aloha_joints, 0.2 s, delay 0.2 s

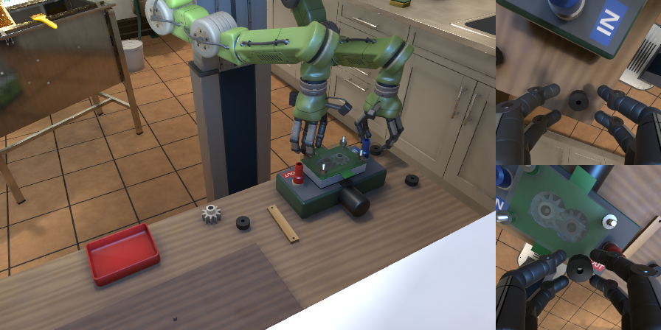R joints -21 -27 96 35 132 132 -152, 453 -52 997, 0 -1 -100, 58 -82 0, 26, tips 19 -21 147, 18 21 147, -18 21 147, -18 -21 147. L joints 0 -27 61 73 51 -136 76, 432 197 919, 0 0 -100, -91 -41 0, 44, tips 18 30 147, 18 -30 147, -18 -30 147, -18 30 147. Torso joints 799. Base. Camera 1087 -517 1548, -71 34 -61, 45 89 -3
[-0.005, -0.471, 1.065, 1.276, 0.894, -2.379, 1.320, 0.35, 0.018, 0.030, 0.147, 0.018, -0.030, 0.147, -0.018, -0.030, 0.147, -0.018, 0.030, 0.147, -0.375, -0.468, 1.678, 0.609, 2.298, 2.296, -2.649, 0.21, 0.019, -0.021, 0.147, 0.018, 0.021, 0.147, -0.018, 0.021, 0.147, -0.018, -0.021, 0.147, 0.799, 0.000, 0.000, 0.000]

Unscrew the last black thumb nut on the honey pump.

[-0.005, -0.470, 1.065, 1.275, 0.894, -2.379, 1.320, 0.35, 0.018, 0.030, 0.147, 0.018, -0.030, 0.147, -0.018, -0.030, 0.147, -0.018, 0.030, 0.147, -0.373, -0.453, 1.638, 0.653, 2.276, 2.331, -2.422, 0.21, 0.019, -0.021, 0.147, 0.018, 0.021, 0.147, -0.018, 0.022, 0.147, -0.018, -0.021, 0.147, 0.799, 0.000, 0.000, 0.000]
